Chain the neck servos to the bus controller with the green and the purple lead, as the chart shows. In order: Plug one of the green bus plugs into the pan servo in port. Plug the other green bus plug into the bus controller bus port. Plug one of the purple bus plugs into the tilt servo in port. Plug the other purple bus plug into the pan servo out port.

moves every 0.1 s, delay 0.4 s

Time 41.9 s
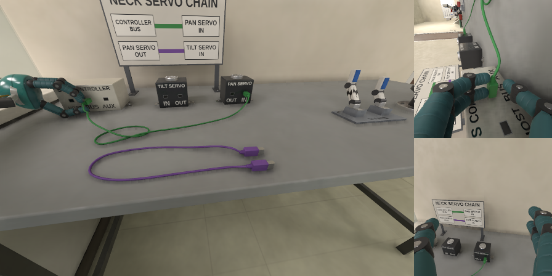C534 R553432320465506594594498535126t500425646i512574647m488574647e601497254 L404538355590525536472596502019t500537646i512502641m488500640e373507264 E514533

L493502496t500501500
L487499492501501500500t500499500
L483495489502502502500
L486489486504504505500
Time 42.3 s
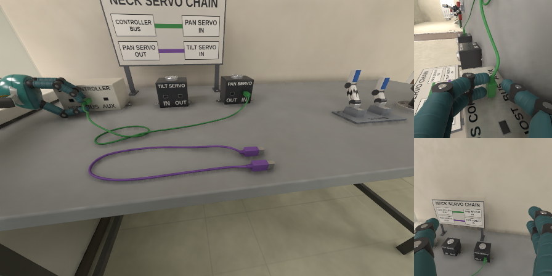C533 R554431322465506594594498535126t500425646i512574647m488574647e602496256 L405537357590526536472596502019t500536646i512501641m488499641e374506266 E514533

L491485483507507508500e485484488
L494482482508508510500
L498480481508509511500
L505481481507511511500
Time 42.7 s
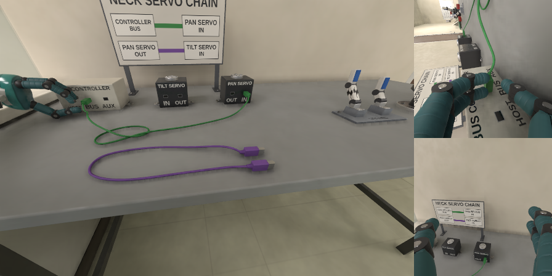C534 R553431320465506594594498535126t500425646i512574647m488574647e601497254 L399537352590526535471596503017t500535646i512501641m488501641e371506262 E514533

L513484482505512510500
L522488483503513509500
L529491483500513508500e495484500
L538494484497514506500
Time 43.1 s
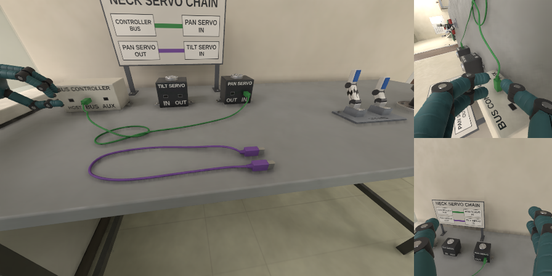C533 R554431322465506594594498535126t500425646i512574647m488574647e602496256 L398528346589536529458589518017t500535646i512501641m488501641e366497258 E514533

L545497485495515505500
L549498486495515506500
L550500485495515506500e510498521
L550500484496516507500
